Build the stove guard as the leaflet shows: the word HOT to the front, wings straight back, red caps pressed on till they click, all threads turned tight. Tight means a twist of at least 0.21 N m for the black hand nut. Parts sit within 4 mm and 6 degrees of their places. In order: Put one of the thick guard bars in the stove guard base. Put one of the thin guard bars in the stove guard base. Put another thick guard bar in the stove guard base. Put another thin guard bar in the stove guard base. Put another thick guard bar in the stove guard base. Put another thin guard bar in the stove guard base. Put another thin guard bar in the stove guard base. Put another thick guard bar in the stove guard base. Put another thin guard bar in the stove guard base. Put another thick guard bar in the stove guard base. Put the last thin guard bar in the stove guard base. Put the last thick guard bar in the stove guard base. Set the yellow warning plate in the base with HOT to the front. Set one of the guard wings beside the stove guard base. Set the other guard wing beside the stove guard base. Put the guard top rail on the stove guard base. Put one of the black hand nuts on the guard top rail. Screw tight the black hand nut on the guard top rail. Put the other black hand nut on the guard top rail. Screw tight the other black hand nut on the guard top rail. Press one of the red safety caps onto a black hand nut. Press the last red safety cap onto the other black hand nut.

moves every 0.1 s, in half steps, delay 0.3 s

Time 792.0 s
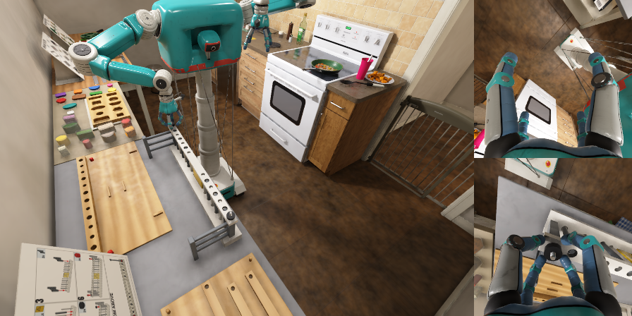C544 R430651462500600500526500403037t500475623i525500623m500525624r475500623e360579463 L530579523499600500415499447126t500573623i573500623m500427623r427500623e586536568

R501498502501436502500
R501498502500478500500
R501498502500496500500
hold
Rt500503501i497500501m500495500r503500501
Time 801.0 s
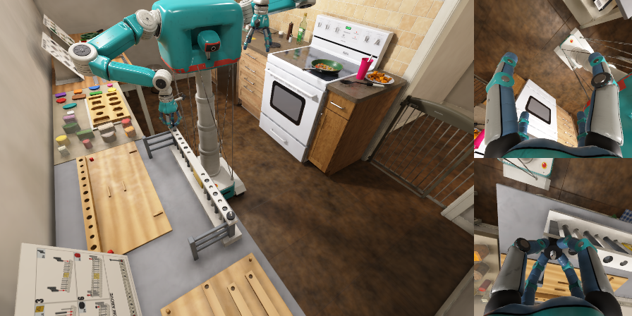C544 R430651462500600500494500400021t500483623i517500622m500518623r482500623e360580464 L530579523499600500415499447126t500573623i573500623m500427623r427500623e586536568

R499496503498608501500t500510495i485500493m500485493r514500493
R499496503500610500500t500511495i484500492m500484492r515500492
R499496503499608498500t500513493i482500490m500482490r517500490
R499496503499608498500t500514493i480500489m500480489r520500489
R499496503500608500500t500513494i482500491m500483491r517500491
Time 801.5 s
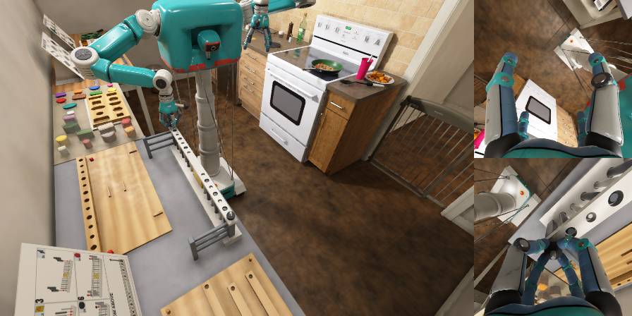C544 R430651462500600500412500453021t500483622i517500622m500518622r483500622e359584466 L530579523499600500415499447126t500573623i573500623m500427623r427500623e586536568

R499496503500608500500t500514492i480500488m500480489r519500489
R499496503498608501500t500515492i479500488m500480488r520500488
R499496503498610501500r520500489
R500494504499610498500t500513493i481500490m500482490r518500490
R500494504499608498500t500515492i479500488m501480489r520500489
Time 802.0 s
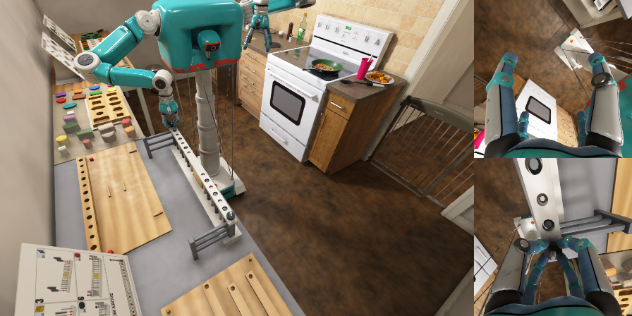C544 R430651462500600501414500551021t500483623i517500622m500517622r483500622e358590469 L530579523499600500415499447126t500573623i573500623m500427623r427500623e586536568

R500496504500608500500
R500494504500608500500m501480489
R500494504500610500500m501480489
R500496504500608500500
R500494504500606500500
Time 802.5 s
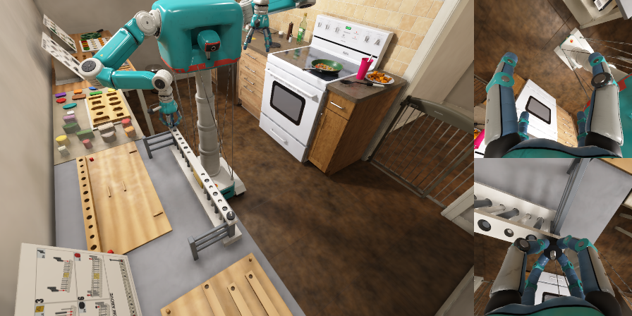C544 R430651462501600500500500600020t500483623i517500622m500517622r483500622e358597472 L530579522499600500415499447126t500573623i573500623m500427623r427500623e586536568

R500494504500608500500
R500496504500608500500
R500494504498602501500
R500494504498564501500
R500494504500522500500
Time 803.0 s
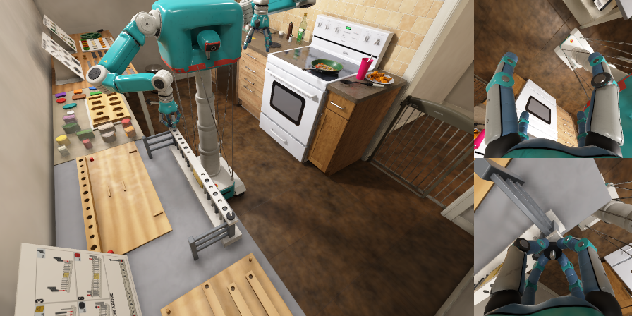C544 R430651462500600500586499552020t500483623i517500622m500517622r483500622e360606477 L530579522499600500415499447126t500573623i573500623m500427623r427500623e586536568

Ri480499489m501480489
hold
Rt500511494i485500492m501485492r516500492
R500494504500494500500t500504499i495500498m500495498r506500498
R500494504500482500500t500499500i501500500m500501500r499500500
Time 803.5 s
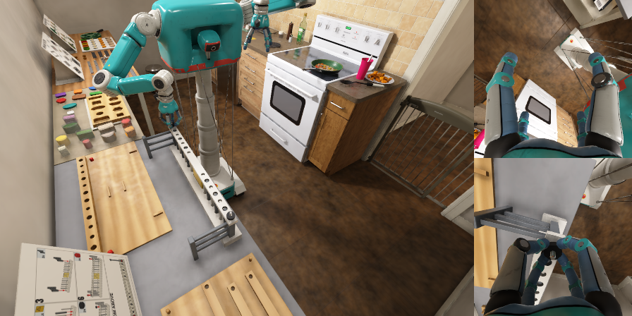C544 R430651462500600500600500505020t500483623i517500622m500517622r483500622e361612481 L530579522499600500415499447126t500573623i573500623m500427623r427500623e586536568

R500496504500446500500t500498500i502500500m500502500r498500500
R502496504500410500500t500497500i503500500m500503500r497500500
R501496502500394500500t500496500i505500500m500504500r497500499
R500498500502390499500t500494499i505500500m500504500r496500499
R500498500502390499500t500495500i505500501m500504501
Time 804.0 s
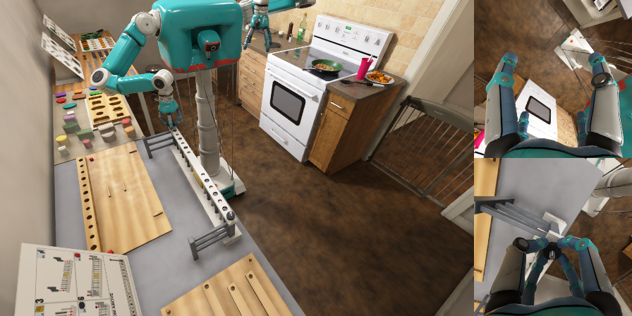C544 R430651462500600500595500533025t500481623i518500622m500519623r479500623e361609479 L530579523499600500415499447126t500573623i573500623m500427623r427500623e586536568

R498496501500392500500t500497500
R498496501500392500500r499500501
R498498501500390500500m500501500
R500498500500392500500t500501500
R501498502500392500500
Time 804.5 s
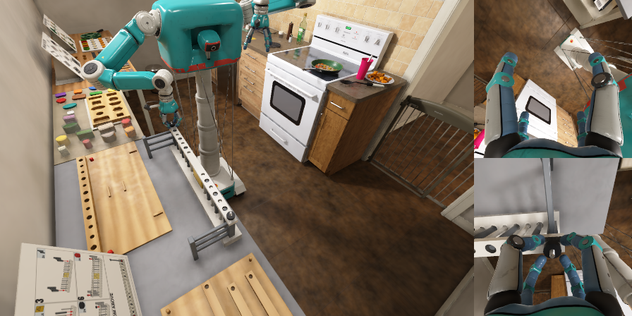C544 R430651462500600500520500598036t500474623i524500623m500524623r475500622e358599473 L530579523499600500415499447126t500573623i573500623m500427623r427500623e586536568

R498498501500390500500
R498496501501390502500
R498496501501392502500
R499498503500392500500
R499498503500390500500
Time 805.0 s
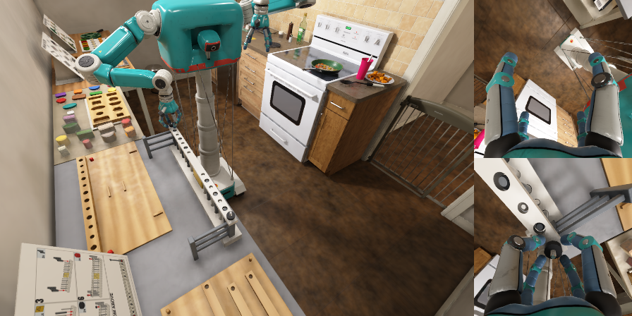C544 R430651462500600500426500567036t500475623i525500623m500525623r475500623e358592469 L530579523499600500415499447126t500573623i573500623m500427623r427500623e586536568

R500496500500390500500
R500496500500390500500
R500498500503392501500
R499498503503392501500
R498496501500390500500
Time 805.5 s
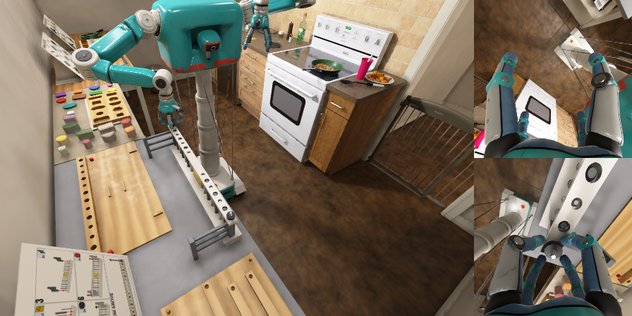C544 R430651462500600500404500471036t500475623i525500623m500525623r475500623e359585466 L530579523499600500415499447126t500573623i573500623m500427623r427500623e586536568

R498496501500390500500
R501498502500390500500
R501498502500392500500
R498498501501392502500
R498496501501390502500
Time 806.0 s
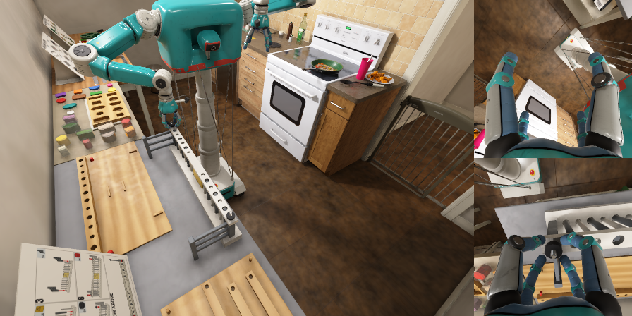C544 R430651463500600500477500403036t500475623i525500623m500525623r475500623e359580464 L530579523499600500415499447126t500573623i573500623m500427623r427500623e586536568

R498498501501390502500
R501498502500390500500
R501498502500400500500
R498496501500436500500
hold
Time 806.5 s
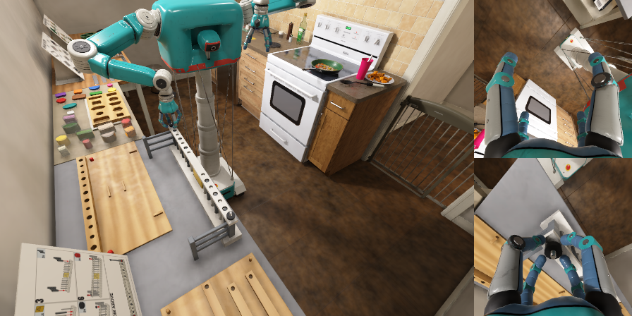C544 R430651462500600500571500430036t500475623i525500623m500525623r475500623e361577463 L530579523499600500415499447126t500573623i573500623m500427623r427500623e586536568

hold
hold
R501498502500502500500t500504500i495500500m500495500r506500500
R501498502500504500500
R498498501500510500500t500505500i495500500m500495500r506500500
R498498501500520500500t500505500i495500500m500495500r506500500
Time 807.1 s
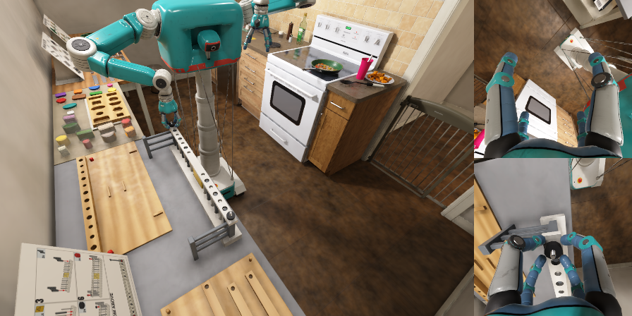C544 R430651462501600500593499462036t500475623i525500623m500525623r475500623e361575462 L530579523499600500415499447126t500573623i573500623m500427623r427500623e586536568

R499498503500554500500t500504500i495500500m500495500
R501498502500590500500t500501499i496500498m500496498r504500498
R501498502500606500500t500507496i488500494m500488494r513500493
R499498503499608498500t500512493i481500489m500481489r521500488
R499496503499608498500t500513493i480500489m500480489r522500487
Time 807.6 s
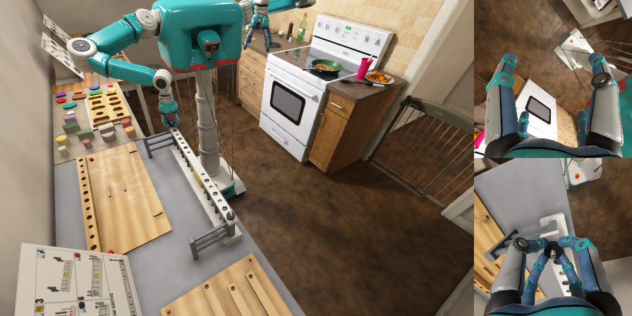C544 R430651462500600500582500443024t500482623i519500624m500519624r482500624e361576462 L530579523499600500415499447126t500573623i573500623m500427623r427500623e586536568

R499494503500608500500t500515492i478500487m500478487r524500485
R499494503500608500500t500515492i476500486m500476486r526500484
R499494503497608499500t500513493i479500488m500479488r522500487
R499494503497608499500t500511494i482500490m500482490r520500489
R499494503499608498500t500510495i483500491m500483491r518500490e500510504
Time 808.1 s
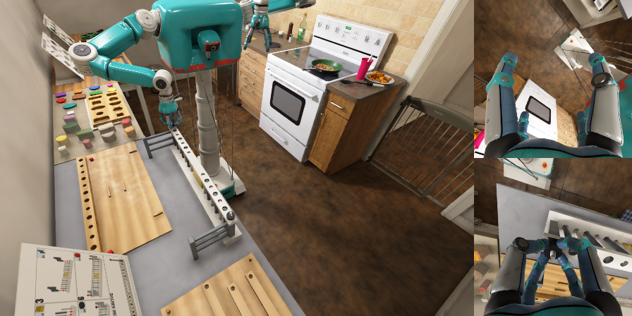C544 R430651462500600500504500400020t500483622i517500622m500517622r483500623e360580464 L530579522499600500415499447126t500573623i573500623m500427623r427500623e586536568

R499494503500610500500
R499494503500610500500
R499494503499608498500
R499494503497606499500
R499494503498608501500m500484491
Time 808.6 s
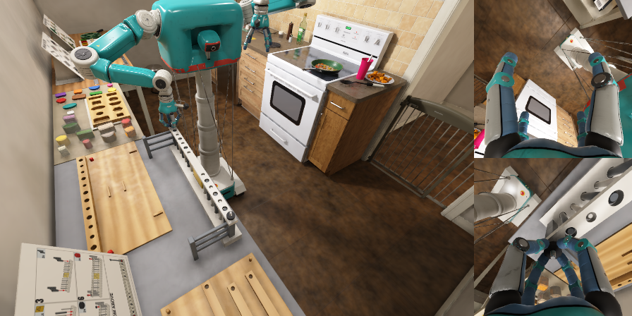C544 R430651462500600500411500454020t500483622i517500622m500517622r483500623e359584466 L530579523499600500415499447126t500573623i573500623m500427623r427500623e586536568

R499494503500608500500t500511494i482500490m500483490r519500489
R499494503500608500500
R499494503500608500500t500510495i483500491m500484492r518500491
R500494504497610499500
R500494504497610499500
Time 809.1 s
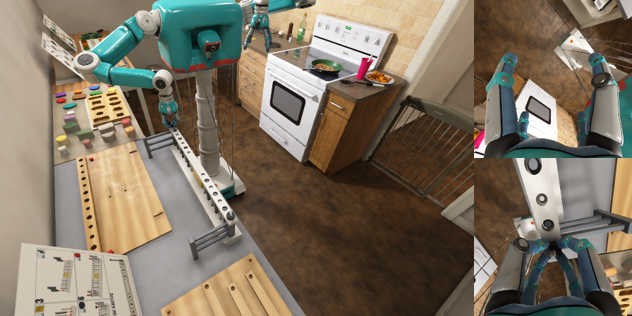C544 R430651462500600500410500543021t500483622i517500622m500517622r483500623e358590468 L530579522499600500415499447126t500573623i573500623m500427623r427500623e586536568

R500494504500608500500t500512494i482499490m499483490r520499489
R499494503500608500500t500513493i480499488m499480489r522499487
R500494504500606500500t500515492i478499486m499478487r524499485
R500494504500608500500t500513493i480499488m499481489r522499487
R500494504500610500500t500511494i483499490m499483491r519499489
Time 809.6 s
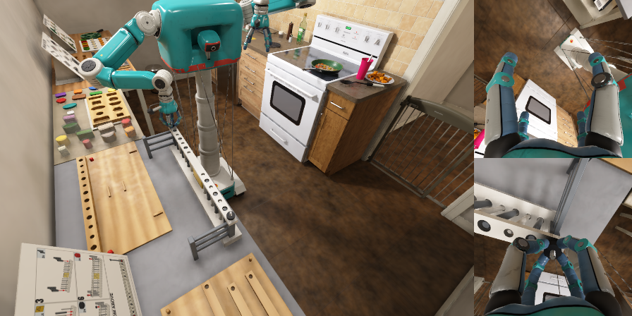C544 R430651462501600500490500600021t500483622i517500622m500517622r483500623e358597472 L530579522499600500415499447126t500573623i573500623m500427623r427500623e586536568

R500494504498610501500t500513493i481499489m499481489r522499487
R500494504498608501500t500515492i478499487m499478487r524499485
R500494504500600500500t500516491i477499486m499477486r526499484
R500494504500562500500i477499486m499477486r526499484
R500494504500522500500i477499486m499477486r526499484
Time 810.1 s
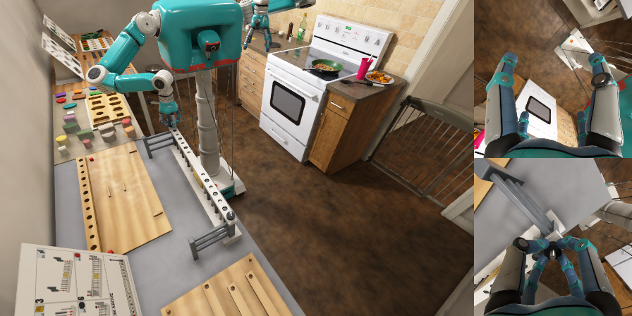C544 R430651462500600500586500551020t500483622i517500622m500517622r483500623e360606477 L530579522499600500415499447126t500573623i573500623m500427623r427500623e586536568

hold
hold
R500494504500494500500t500512494i482499490m499482490r520499489
R500492504500482500500t500504498i494500497m500494497r507500497
R500492504500446500500t500499500i501500500m500501500r499500500
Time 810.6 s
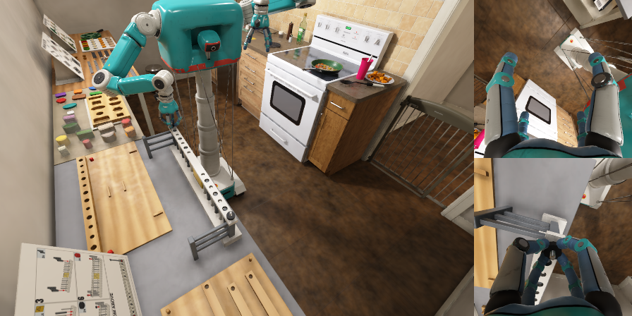C544 R430651462500600500600500505020t500483622i516500622m500517622r483500623e361611480 L530579522499600500415499447126t500573623i573500623m500427623r427500623e586536568

R500494504500408500500t500498500i502500500m500502500r498500500
R499494503500392500500t500497500i503500500m500503500r497500500
R501496502502392499500t500496500i504500500m500504500r497500500
R500498500502392499500t500495500i505500500m500505500r495500499
R498498501500390500500t500495500i505500500
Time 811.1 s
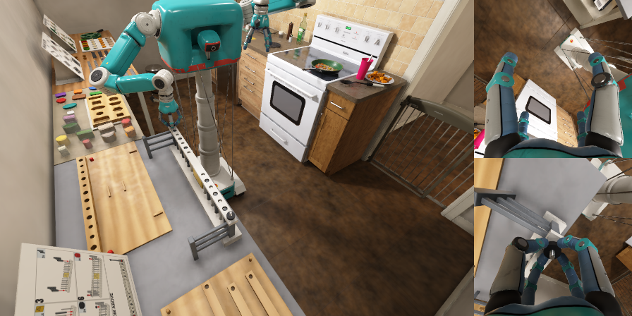C544 R430651462500600500591500542024t500481622i518500622m500519623r480500624e360607477 L530579523499600500415499447126t500573623i573500623m500427623r427500623e586536568

R498498501500390500500t500498501r497500500
R499498503501392502500i502500501
R498496501501392502500
R500496500500392500500
R500498500500390500500
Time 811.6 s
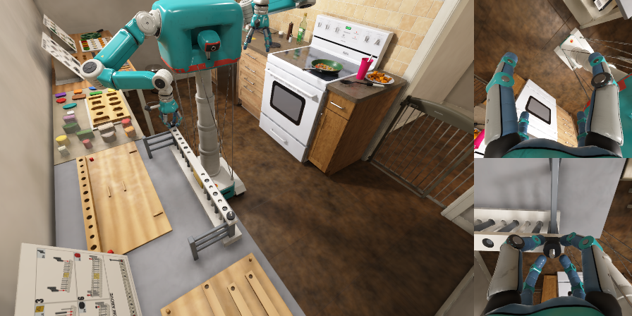C544 R430651463501600500510500600036t500474623i524500622m500524623r475500623e358597472 L530579523499600500415499447126t500573623i573500623m500427623r427500623e586536568

R498498501500390500500
R499496503502390499500m500501501
R499496503503390501500
R500498500500390500500
R500498500500392500500
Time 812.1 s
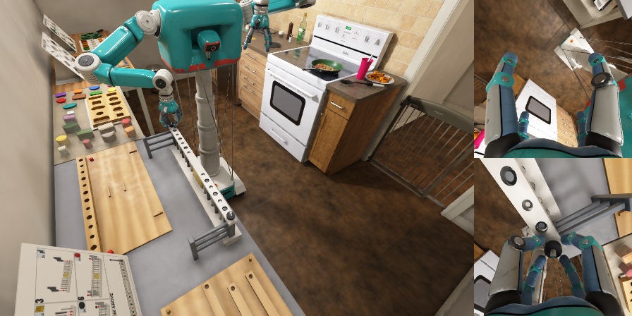C544 R430651462500600500419500559036t500475623i525500623m500524623r474500623e358590468 L530579523499600500415499447126t500573623i573500623m500427623r427500623e586536568

R498496501500392500500
R499496503500390500500
R499498503501390502500
R500498500501392502500
R500498500500392500500
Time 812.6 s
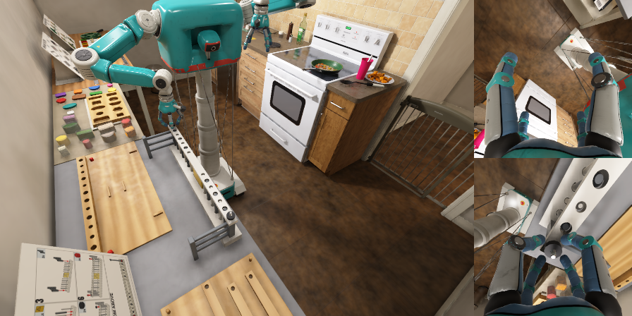C544 R430651462500600500408500461037t500475623i525500623m500526624r474500623e359584466 L530579523499600500415499447126t500573623i573500623m500427623r427500623e586536568

R498498501500390500500
R498496501501390502500
R499496503501392502500
R501498502502390499500
R500498500502390499500
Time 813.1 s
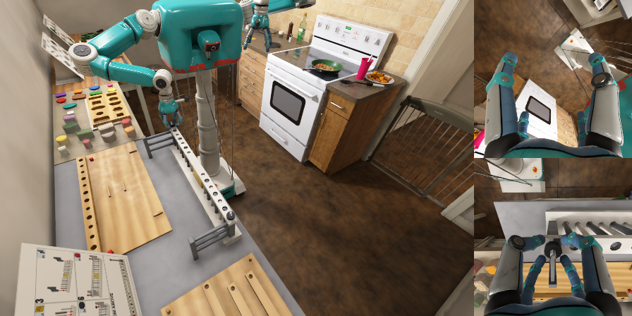C544 R430651462500600500487500401037t500475623i525500623m500526624r474500623e360580464 L530579523499600500415499447126t500573623i573500623m500427623r427500623e586536568

R498498501501392502500
R499496503499398503500
R501496502500436500500
hold
R498498501
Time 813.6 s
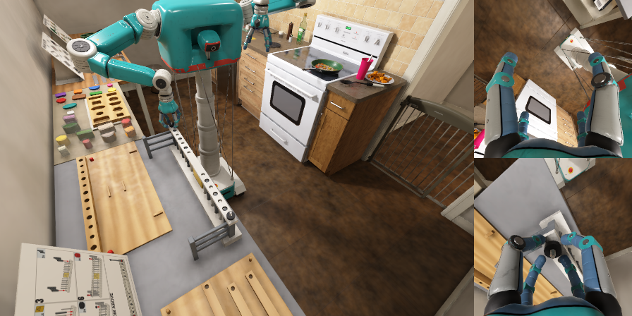C544 R430651462500600500579500438037t500475623i525500623m500526624r474500623e361576462 L530579523499600500415499447126t500573623i573500623m500427623r427500623e586536568

R498498501500500500500
hold
hold
R501498502500502500500t500505500i495500500m500495500r504500500
R501498502500506500500t500506500m500494500r505500500
R498496501500510500500t500506500i494500500m500494500r505500500
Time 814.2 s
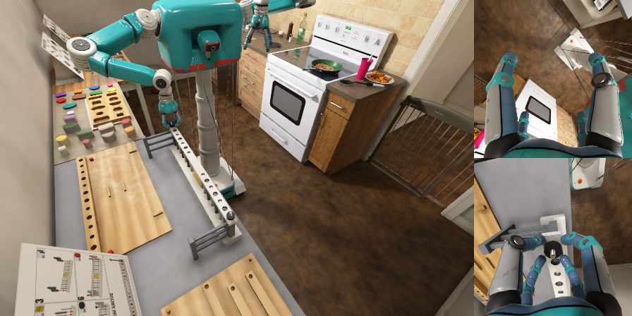C544 R430651462500600500593500463037t500475623i525500623m500526624r474500623e361575462 L530579523499600500415499447126t500573623i573500623m500427623r427500623e586536568

R498496501500518500500t500506500i494500500m500494500r505500500
R499498503500550500500m500495500r505500500
R501498502499582498500t500503498i496500498m500495498r504500498
R500498500497594499500t500507496i490500495m500488494r510500495
R498498501498596501500t500510494i486500493m500485492r513500493
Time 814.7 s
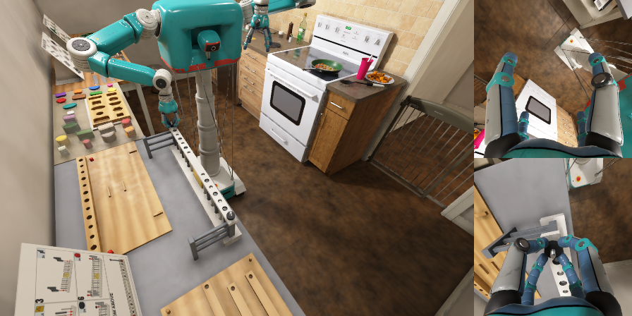C544 R430651462500600500587500451024t500482624i519500624m500519624r480500623e361575462 L530579523499600500415499447126t500573623i573500623m500427623r427500623e586536568

R499498503500598500500i487500494m500486493r511500495
R498496501499598498500t500511495i486500493m500484492r513500494
R498496501499598498500t500512494i484500491m500483490r515500492
R499496503500598500500i483500491m500481490r516500492e499508503
R499496503500598500500t500513493i482500490m500481489r517500491
